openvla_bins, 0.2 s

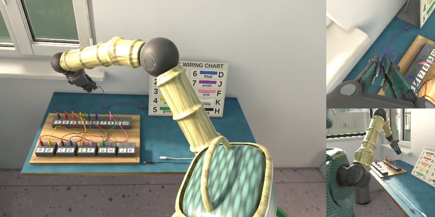R -360 -109 1172, 23 34 91, 39 82 -41, 11. Base. Camera 931, 10 -72 -69

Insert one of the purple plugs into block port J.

165 133 123 144 133 107 0 128 128 128
